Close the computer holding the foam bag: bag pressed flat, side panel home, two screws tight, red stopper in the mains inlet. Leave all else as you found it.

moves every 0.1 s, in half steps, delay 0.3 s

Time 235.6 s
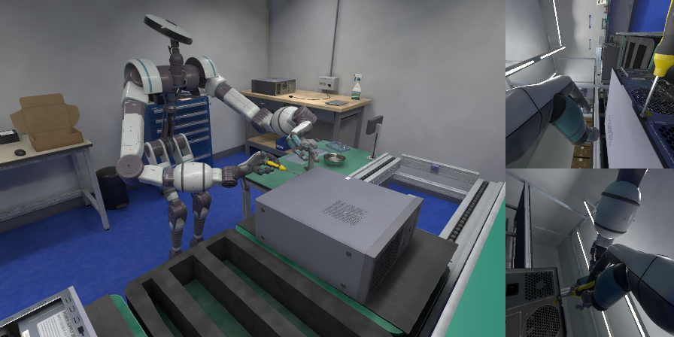C524 R521618529556483419538419544008t523538653i525575655m509556579e366634548 L554594492540547422575532558024t521473653i522411655m509446593e515603649

R501496496580504419500e590538594
R501496496580506419500
R501496496581506421500e581524597
R501496496581504421500
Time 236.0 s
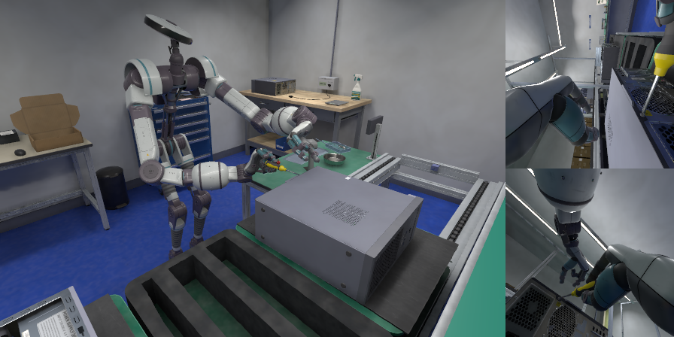C524 R521618529552502414484402488008t523538653i525575655m509556579e383646568 L554594492540547421575532558024t521473653i522411655m509446593e515603649

R499496494578504420500
R498500492580504419500e557506578
R498500492581504421500e546492534
R498500492581504421500e530482490
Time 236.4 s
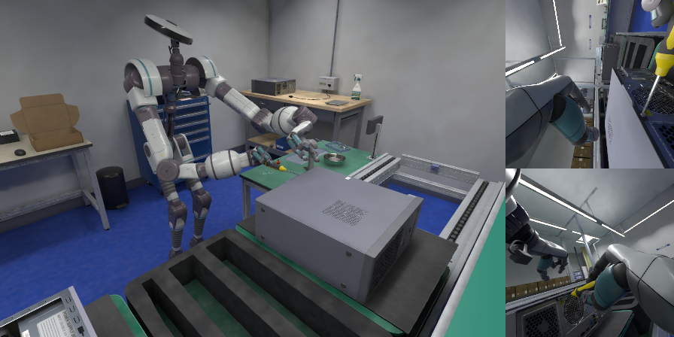C524 R521619529557520420438447442008t523538653i525575655m509556579e396651588 L554594492540547421575532558024t521473653i522411655m509446593e515603649

R500502492581502421500e519486487
R500500492581502423500e509494496
R500502494581500423500e500500502
R501502496581500423500e496508517
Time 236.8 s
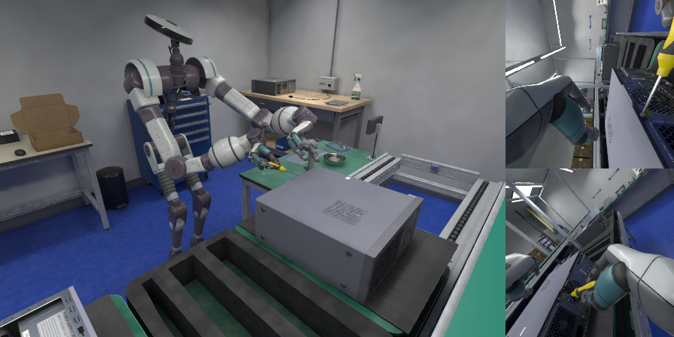C524 R521619529570525434429525434008t522538653i525575655m509556578e402649590 L554594492540547421575532558024t521473653i522411655m509446593e515603649

R501502496562500443500
R501498496530500472500
hold
R503498497502500500500
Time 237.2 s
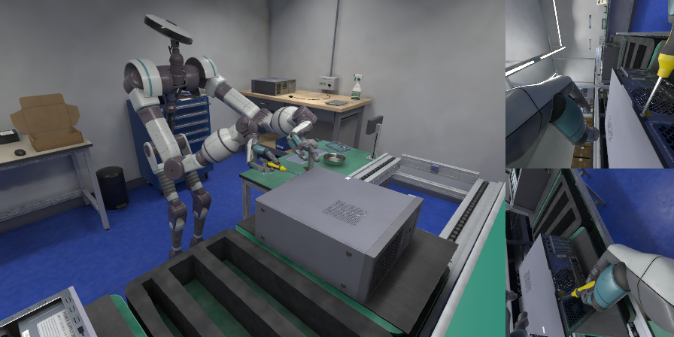C524 R521620529582518446458584464008t523538653i525575655m509556579e401651594 L554594492540547422575532558024t521473653i522411655m509446593e515603649

hold
hold
R501500496
R501500498
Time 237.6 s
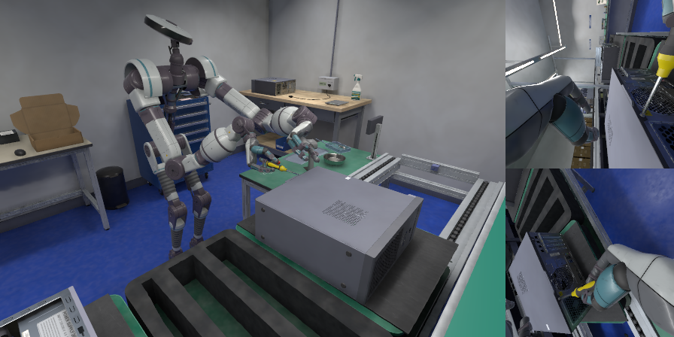C524 R521619529583517446461586468008t523538653i525575655m509556578e402651596 L554594492540547421575532558024t521473653i522411655m509446593e515603649

R500500500
hold
R498500500e497500495
R495498503e495500495
R493498506495502505500e493498487
R494498510467502533500e494488454
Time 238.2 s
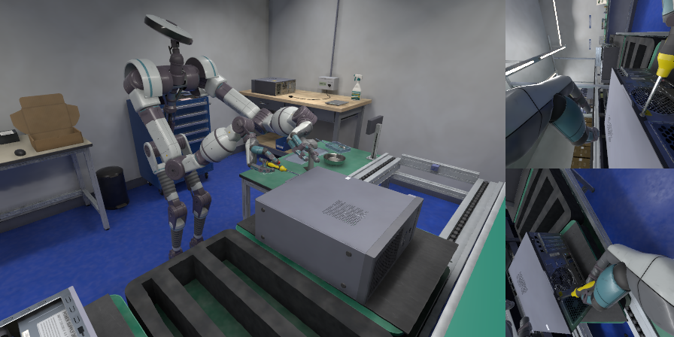C524 R521620529583517446461586468008t523538653i525575655m509556579e401651595 L554594492540547422575532558024t521473653i522411655m509446593e515603649

R499496511438500564500e497474424
R502496508421500578500e503464415
R505496505416500582500e503458415
R505500505414500584500e501456415
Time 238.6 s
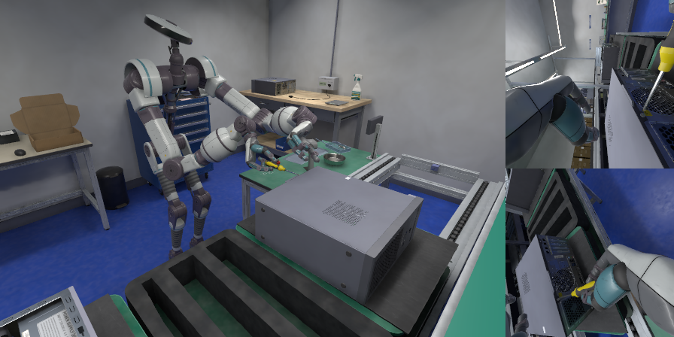C524 R520619531578523442443566450008t523538653i525575655m509556579e400649587 L554594492540547422575532558024t521473653i522411655m509446593e515603649

R505500505414500584500
R505502503416500584500e490452420
R505504503416500584500e478462429
R504502501414498584500e462484450
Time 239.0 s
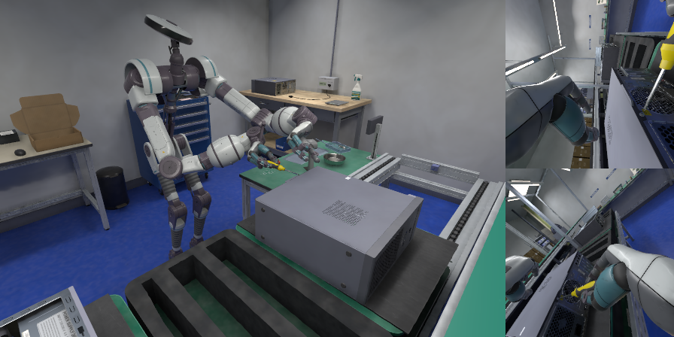C524 R520619532562525426427485433008t523538653i525575655m509556579e400640569 L554594492540547422575532558024t521473653i522411655m509446593e515603649

R503510503416498584500
R501506504416498584500
R500504500414498584500e439438406
R500508498414496584500
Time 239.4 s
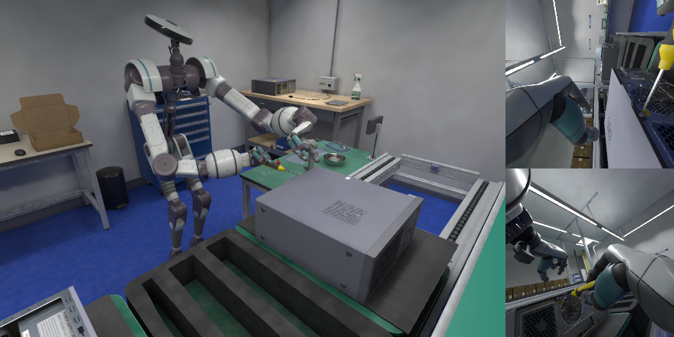C524 R520619532550511414460415466008t523538653i525575655m509556579e394634557 L554594492540547422575532558024t521473653i522411655m509446593e515603649

R499508496417496586500e428416399
R497508497417496586500e425406402
R497504495417496586500t502522493e424394406
R497502495417496586500
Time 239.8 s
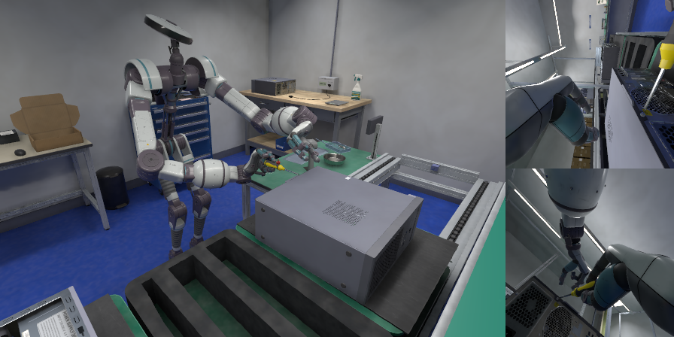C524 R520620532551488415519405525008t524538653i525575655m509556579e381621538 L554594492540547422575532558024t521473653i522411655m509446593e515603649

R495502495419496585500e433384426
R495502495425496579500
R497498497436498570500e463398452
R498498499442498564500
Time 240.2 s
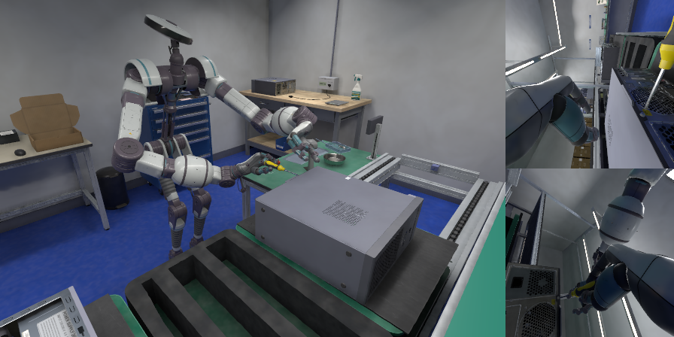C524 R520620531563474427563462568008t523538653i525575655m509556579e367599521 L554594492540547422575532558024t521473653i522411655m509446593e515603649

R498494500449496557500e500394467
R500494500455498551500
R500494498456500546500e530392480
R500498498457500548500e535398485
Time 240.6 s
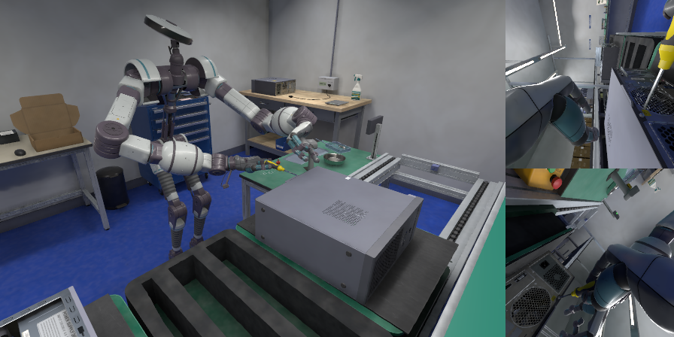C524 R520620532577476441564531570008t523538653i525575655m509556579e362579513 L554594492540547421575532558024t521473653i522411655m509446593e515603649

R500496498455500551500e547390492
R502494500453502551500e562382500
R501492498451502552500e573382510
R502496500449502557500e584390520
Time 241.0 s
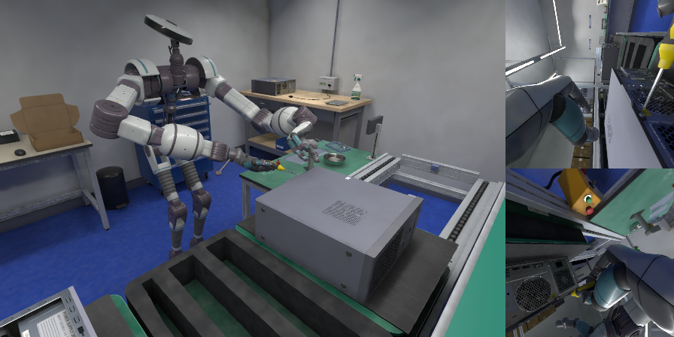C524 R520620531583484447549567556008t523538653i525575655m509556579e369558509 L554594492540547422575532558024t521473653i522411655m509446593e515603649

R502496500441504561500e592406528
R504492499436504564500e603418538
R504494501431504569500e606454541
R504494501433506569500e594498536
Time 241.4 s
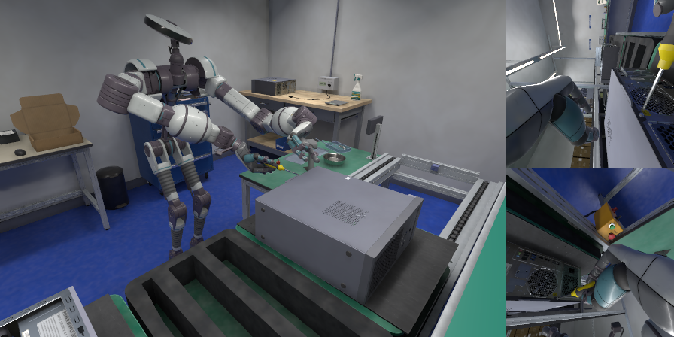C524 R519620531587496451516596522008t523538653i525575655m509556579e384536513 L554594492540547421575532558024t521473653i522411655m509446593e515602649

R505496503458506546500e559526520
R504500501e524530506
R501502498497504503500e506520500
hold
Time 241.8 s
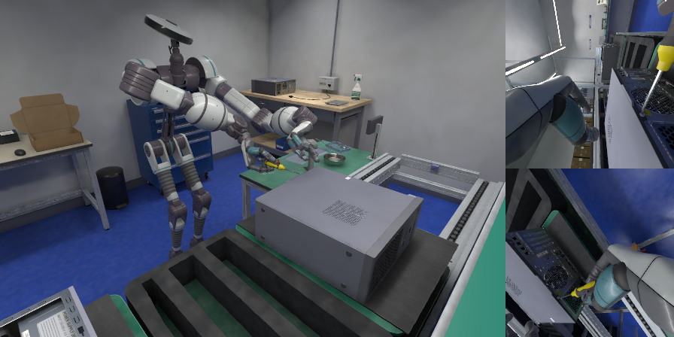C524 R520619531585513449473594480008t523538653i525575655m509556579e400532519 L555594492540547421575532558024t521473653i522411655m509446593e515603649

hold
hold
hold
hold
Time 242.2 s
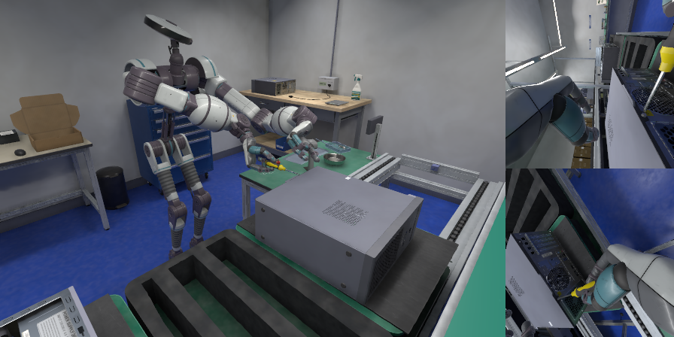C524 R520619531584514448472594479008t523538653i525575655m509556579e401535519 L554594491540547422575532558024t521473653i522411655m509446593e515603649

hold
hold
hold
hold
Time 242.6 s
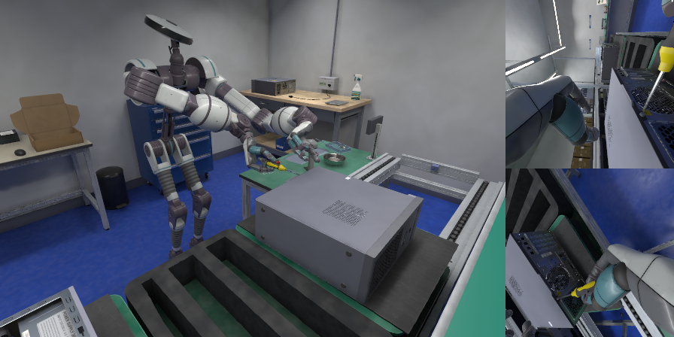C524 R520620531584514447472594479008t523538653i525575655m509556579e401535519 L554594492540547422575532558024t521473653i522411655m509446593e515603649

R501500498
R503500495
R505500495
R505500495
R505500495
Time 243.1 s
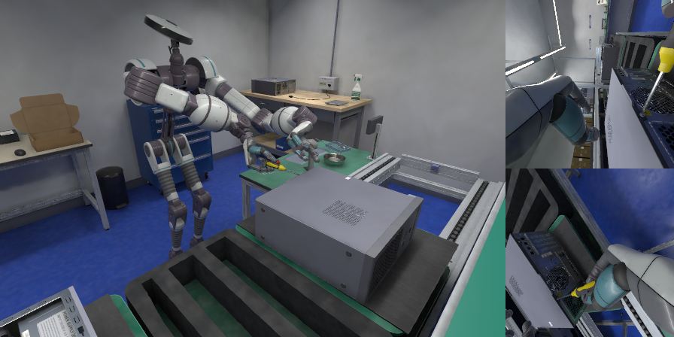C524 R520620530584514447472594479008t523538653i525575655m509556579e401535519 L554594492540547422575532558024t521473653i522411655m509446593e515603649

hold
R503498497
R505498495
hold
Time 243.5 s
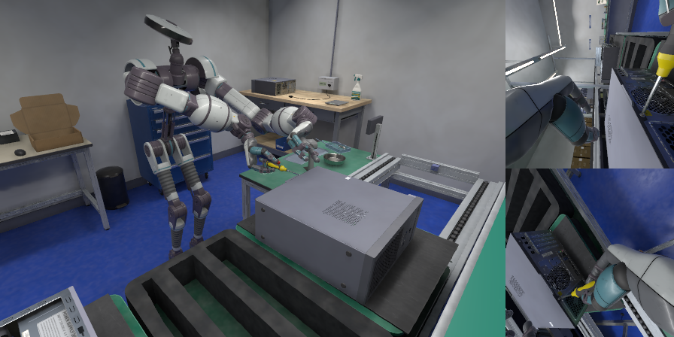C524 R521620529584514447472594479008t523538653i525575655m509556579e401535519 L554594492540547422575532558024t521473653i522411655m509446593e515603649

R505500495
hold
hold
hold
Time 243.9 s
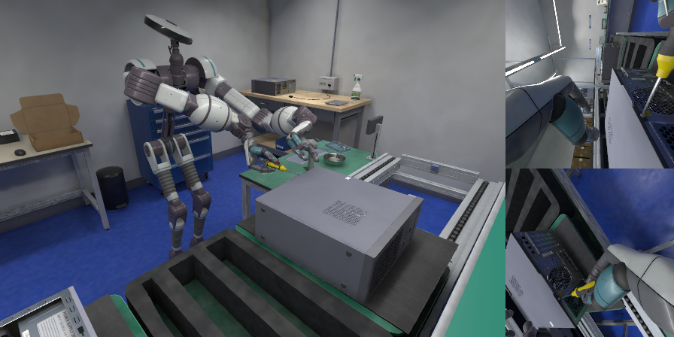C524 R521620529584514447472594479008t523538653i525575655m509556578e401535519 L554594492540547421575532558024t521473653i522411655m509446593e515603649

Rt505532488i505469486
Rt505534487i505467485
Rt505535486i506466484
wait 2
R505502495533500467500t505535486
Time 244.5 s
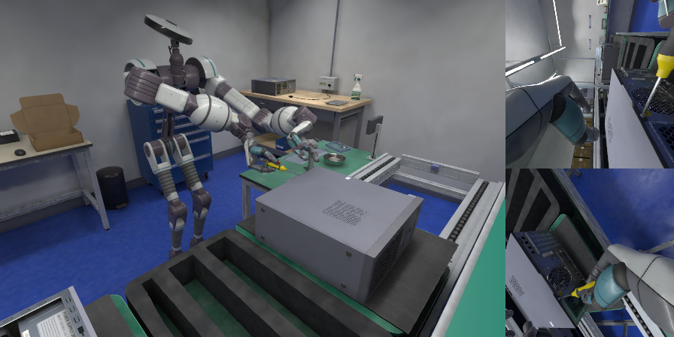C524 R521619529584514447472594479007t522538653i524575654m509556578e401535519 L554594492540547421575532558024t521473653i522411655m509446593e515603649

R505504495566500435500
R497506488576500425500
R499504488570498426500e375602472
R502504491562496435500e403580486
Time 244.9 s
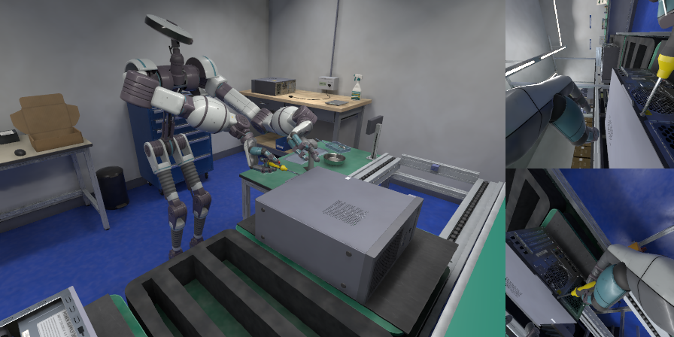C524 R522620530586507449493600501007t522538653i524574654m509556578e390544514 L555594492540547421575532558024t521473653i522411655m509446593e515603649

R505502497552494445500e425576497
R506504499547496451500e433592505
R505502497544498454500e440608515
R503504495540498457500e446616524
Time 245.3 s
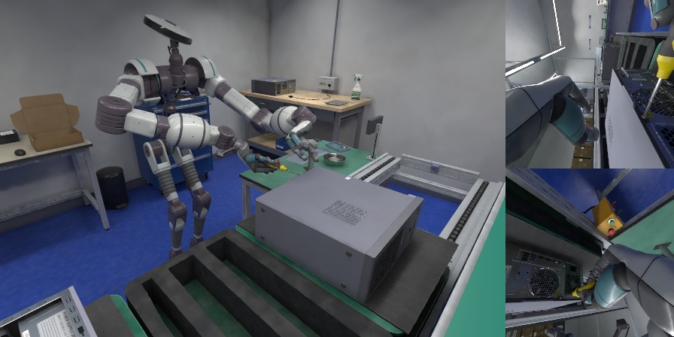C524 R521620529584490447537582544007t522538653i524574654m509556578e369563510 L554594492540547422575532558024t521473653i522411655m509446593e515603649

R503504495535498460500e452618531
R503504495534498462500e457622542
R503504497534498462500e462628553
R503502497534498462500e471630563
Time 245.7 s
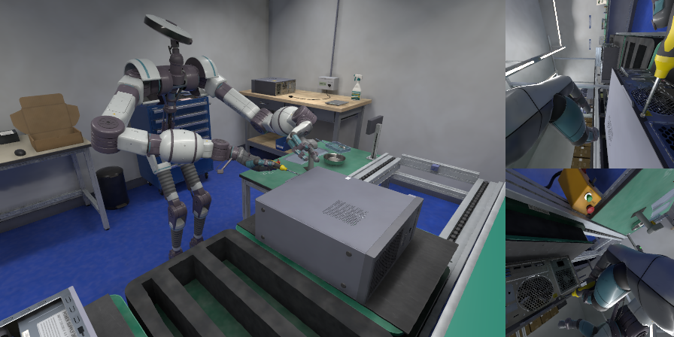C524 R522619529580482443558550564007t522538653i524574654m509556578e359584514 L554594492540547421575532558024t521473653i522411655m509446593e515603649

R503504495534500462500e480626567
R503504495532500463500e490608565
R505502497532502465500
R506500499534502464500
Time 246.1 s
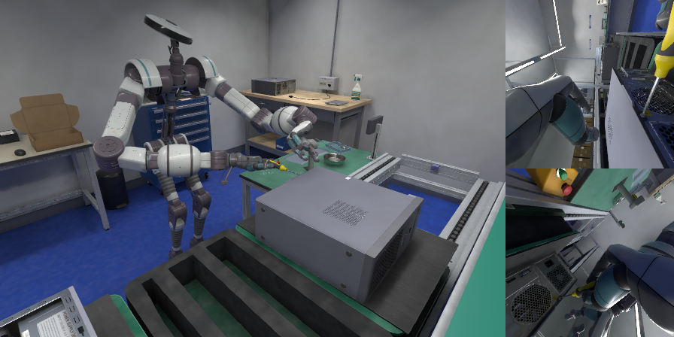C524 R522619529575477438566516573007t522538653i524574654m509556578e353609525 L554594492540547422575532558024t521473653i522411655m509446593e515603649

R506500499544502454500e525542535
R508500500555500440500e540550543
R509498502563500432500e553564563
R508498500572502426500
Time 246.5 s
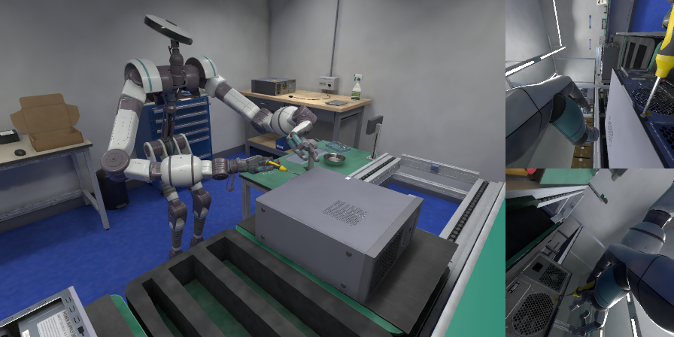C524 R522620529568476430566478572007t522538653i524574654m509556578e354622535 L554594492540547421575532558024t521473653i522411655m509446593e515603649

R508494500578502420500
R508496500580504417500
R506496500570504426500
R504498499542504454500
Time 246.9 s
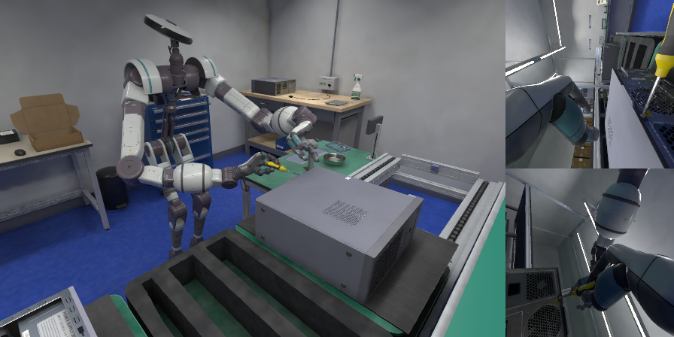C524 R522619529557483420538419544007t522538653i524574654m509556578e366636549 L554594492540547421575532558024t521473653i522411655m509446593e515602649

hold
hold
hold
R503500497
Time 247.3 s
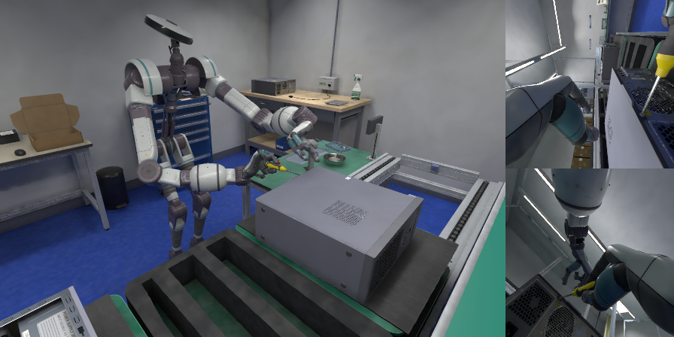C524 R522619530552492415507401513007t522538653i524574654m509556578e377644563 L555594492540547421575532558024t521473653i522411655m509446593e515602649

hold
hold
hold
R503496497533500467500
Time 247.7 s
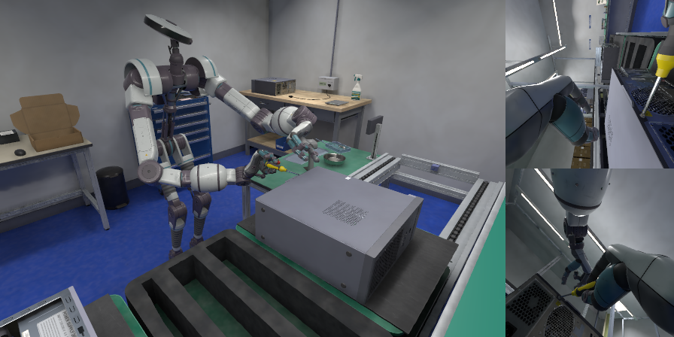C524 R522619529551492414507401514007t522538653i524574654m509556578e377644563 L554594492540547422575532558024t521473653i522411655m509446593e515603649

R505492495565500434500
R508492498580502419500
R507492496582502419500e583522605
R504494493584502418500e578514602
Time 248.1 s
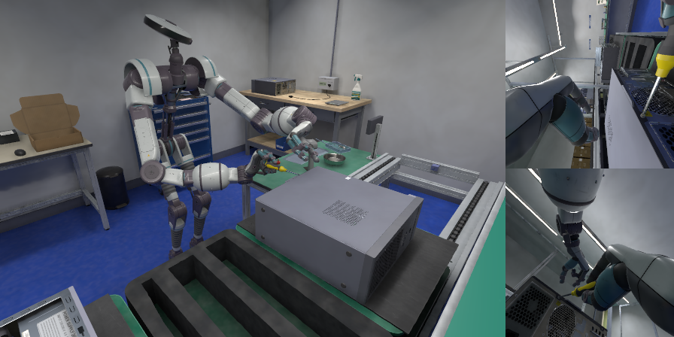C524 R522619529551500414484402491007t522538653i524574654m509556578e384647571 L554594491540547422575532558024t521473653i522411655m509446593e515603649

R499496490584504418500e570502579
R499498488582504419500e559488538
R501498489578504424500e542478493
R502498493552504452500e526482481
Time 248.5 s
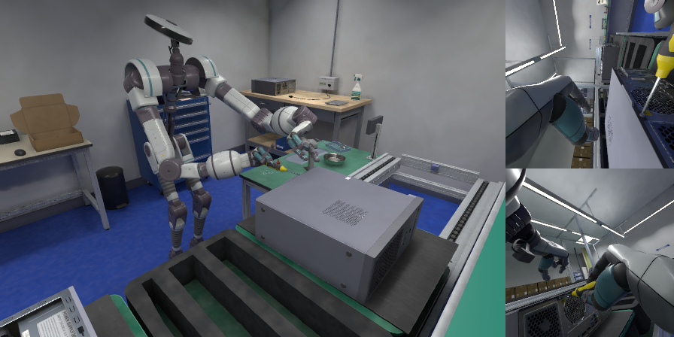C524 R522619529557520420437447443007t522538653i524574654m509556578e398651591 L554593492540547421575532558024t521473653i522411655m509446593e515603649

R504498493
hold
hold
hold
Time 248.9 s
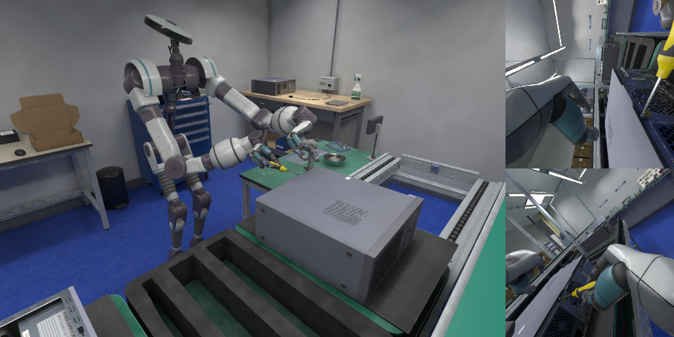C524 R522619529564526428426496433007t522538653i524574654m509556578e403649590 L554594492540547422575532558024t521473653i522411655m509446593e515603649

hold
hold
R502500491529500470500e507494496
R501500489557500442500e509492496
R501498489569500431500e508496500
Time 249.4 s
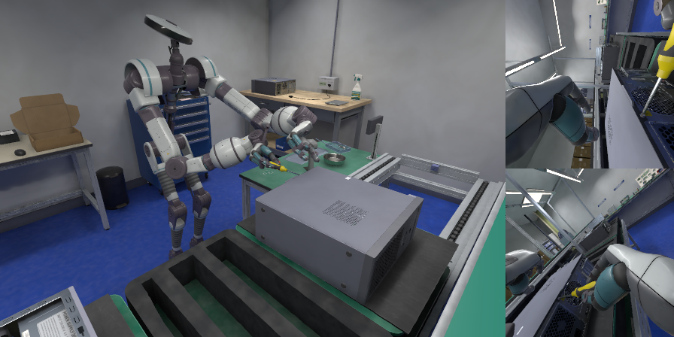C524 R522619529564526428426496433007t522538653i524574654m509556578e403648590 L554594492540547421575532558024t521473653i522411655m509446593e515603649

R502502491571502432500e503500503
R502504491573502432500e494504500
R502502491568500435500e496510526
R502502491543500458500e501512535
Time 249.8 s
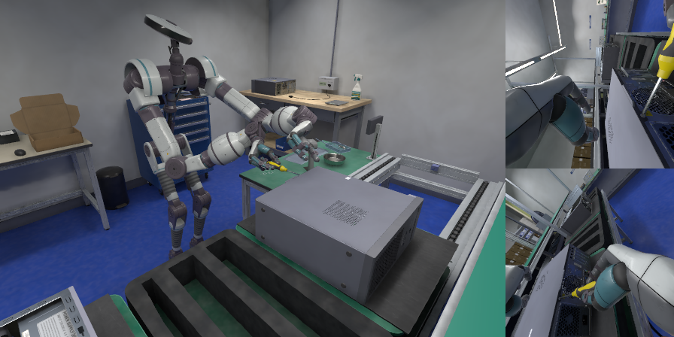C524 R522619529574524438435548441007t521538653i524574654m509557578e403648590 L554594492540547421575532558024t521473653i522411655m509446593e515603649

hold
R505500495504500499500
hold
hold
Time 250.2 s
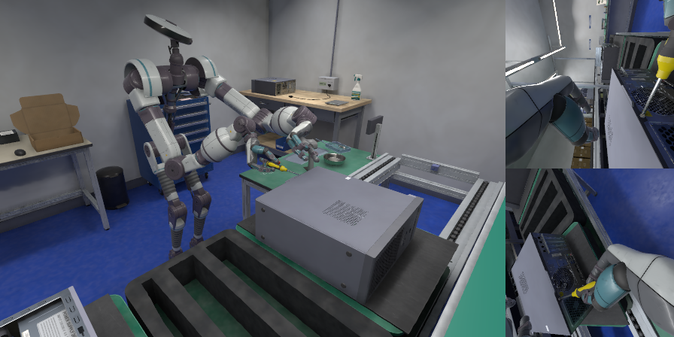C524 R522619529582517446461586467007t521538653i524574654m509557578e402651595 L554594492540547421575532558024t521473653i522411655m509446593e515603649

hold
R503500495t506532488i506470487
R503500497t506530489i505472489
Rt505528490i505474490
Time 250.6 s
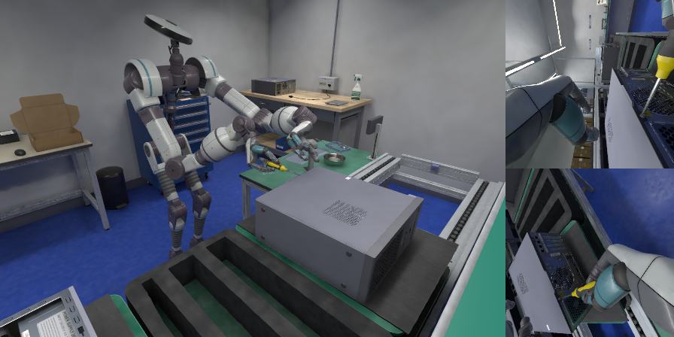C524 R522619529582517446461586468007t521538653i524574654m509557578e402650595 L554594492540547421575532558024t521473653i522411655m509446593e515603649

Rt505526491i505475491
Ri504476491
Rt504525492
Rt504524492
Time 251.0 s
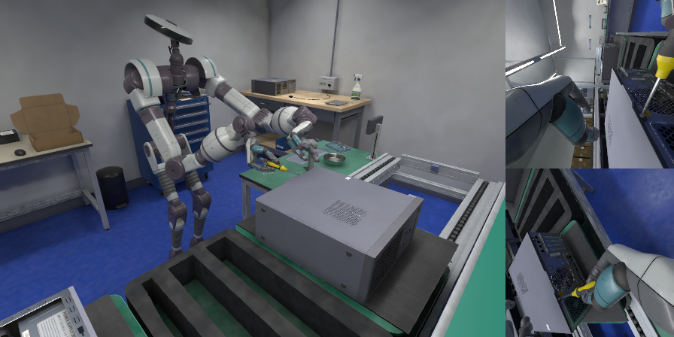C524 R522619529582518446461586468007t522538653i527575655m509556578e402650595 L554594492540547421575532558024t521473653i522411655m509446593e515603649

R503500497i501477491
R501500498
R498500500t505523493i503478492
hold
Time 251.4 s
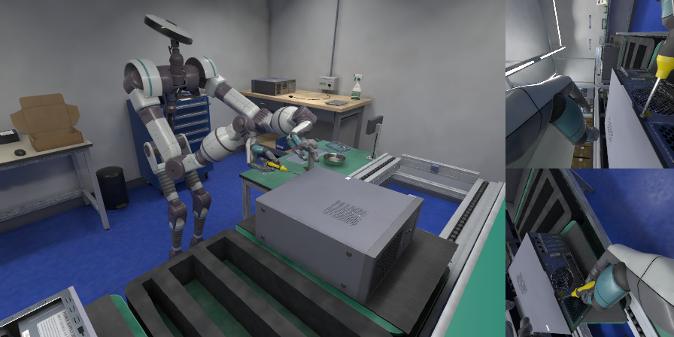C524 R522619529582518446460586468008t522538653i524575655m509556578e402650595 L554594492540547421575532558024t521473653i522411655m509446593e515603649

R497500503
R495498505
R494498508495500503500e494500493
R496496507470500528500e492488454
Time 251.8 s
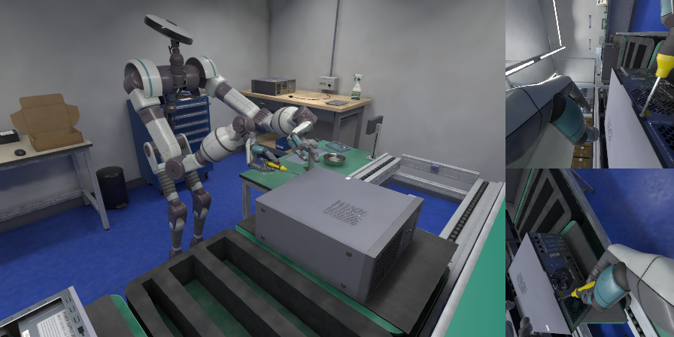C524 R521619529582518446460586468008t523538653i524575655m509556579e402651595 L554594492540547422575532558024t521473653i522411655m509446593e515603649

R496496507445500558500e495476425
R500496506426500575500
R506496507420500581500e503458415
R508498508416500584500e502452413
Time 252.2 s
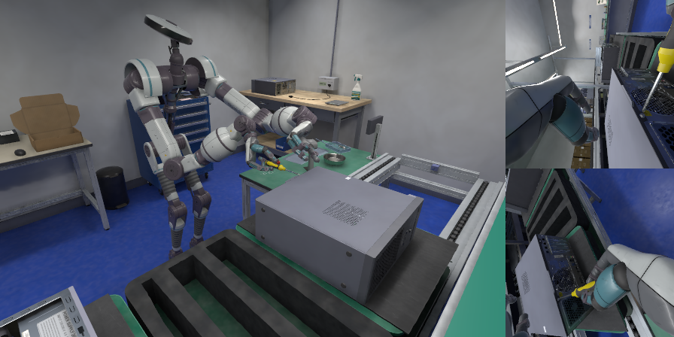C524 R520619531578523442445568452008t523538653i524575655m509556579e400649587 L554594492540547422575532558024t521473653i522411655m509446593e515603649

R508500506414500584500e499452416
R505504505415500586500e492456420
R505504503414500584500
R505506503416498584500e463482454
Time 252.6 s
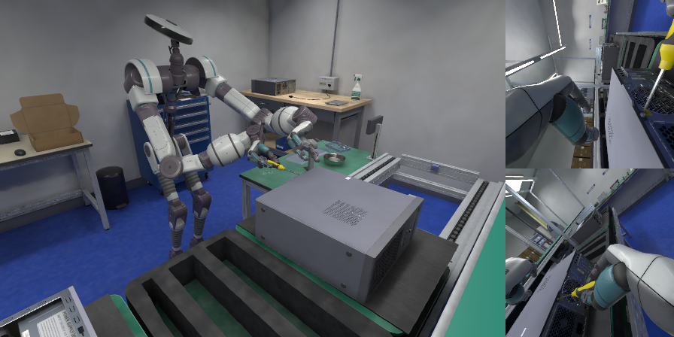C524 R520619532563526427426490433008t523538653i524575655m509556579e401639570 L555594492540547422575532558024t521473653i522411655m509446593e515603649

R505508503416498584500
R501510504414498584500
R500508500414498584500
R500512498417498586500e433434402
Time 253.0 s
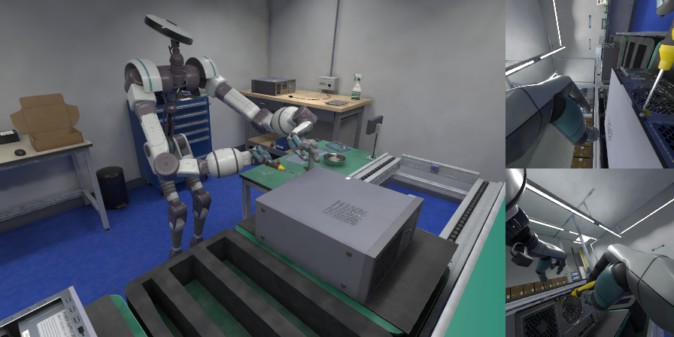C524 R521619532550512414457418463008t523538653i524575655m509556579e395634558 L554594492540547421575532558024t521473653i522411655m509446593e515603649

R499510496417496586500e428418397
R497508495415496586500t502523493e423406400
R495506495415496586500e422398406
R494504493417496586500
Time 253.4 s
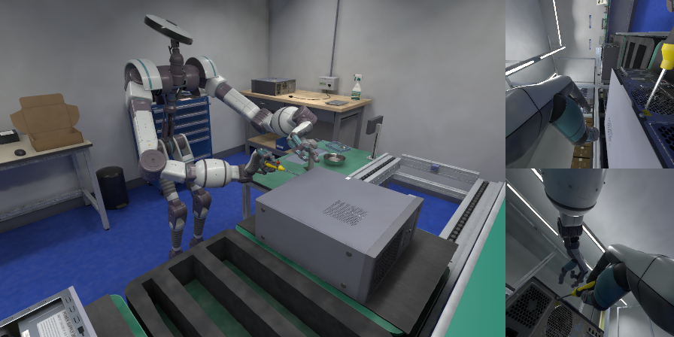C524 R521620532550489414516404522008t523538653i524575655m509556579e383621539 L554594492540547422575532558024t521473653i522411655m509446593e515603649

R494504491417496587500e428382421
R494500493423496580500e442384434
R495498495434496571500e458394451
R495500497440498565500
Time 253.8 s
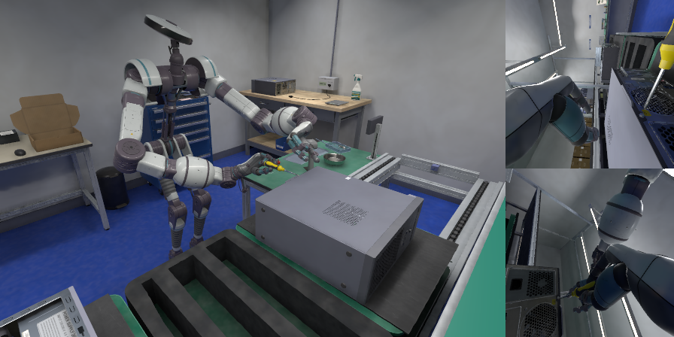C524 R520620531562474426562459567008t523538653i524575655m509556579e368600522 L554594492540547422575532558024t521473653i522411655m509446593e515603649

R497494497447498557500e491396465
R498496499454498553500
R499494496455500551500e523392478
R499494496455500549500e531394484
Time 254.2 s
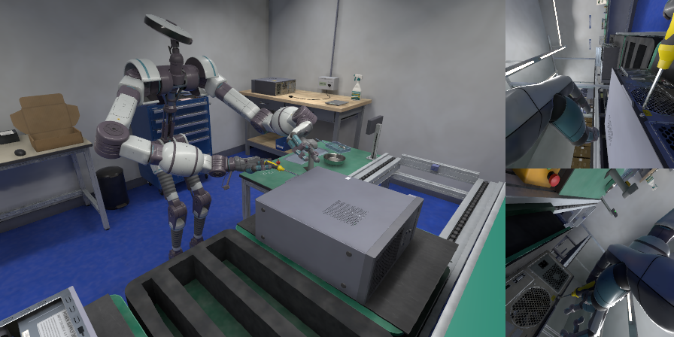C524 R520621531575474439566523572008t523538653i524575655m509556579e363580513 L554594492540547421575532558024t521473653i522411655m509446593e515602649

R500494498455500549500e545388490
R500494500455502549500e560382499
R502492500453502549500e570382509
R502494500450502554500e581386518
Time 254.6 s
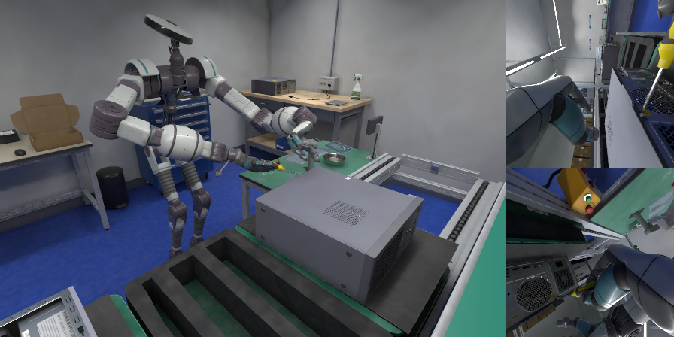C524 R519620531583482447550566556008t522538653i524575655m509556579e368558509 L554594492540547422575532558024t521473653i522411655m509446593e515603649

R503494497445504560500e589398526
R503490497440504563500e591420532
R504492499435504566500e594454536
R504492501432506571500e596494535
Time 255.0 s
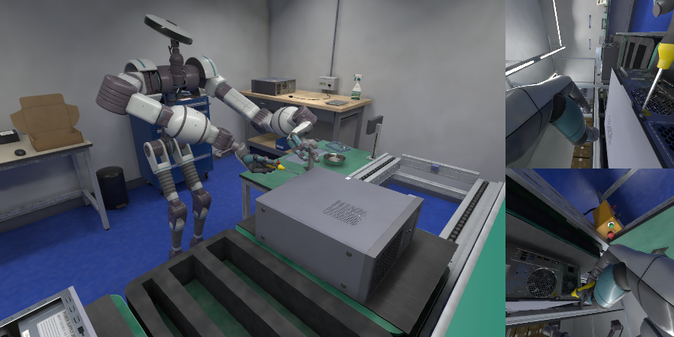C524 R519620531587495452519595525008t522538653i524575655m509556579e383536512 L554594492540547422575532558024t521473653i522411655m509446593e515603649

R505496503450506554500e573514527
R505500503478504526500
hold
hold
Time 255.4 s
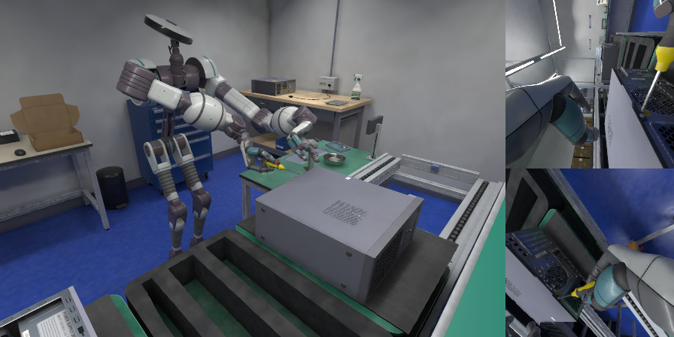C524 R519619531585514450474595482008t522538653i524575655m509556579e399532518 L554594492540547422575532558024t521473653i522411655m509446593e515603649

R500500500500502498500
hold
hold
hold
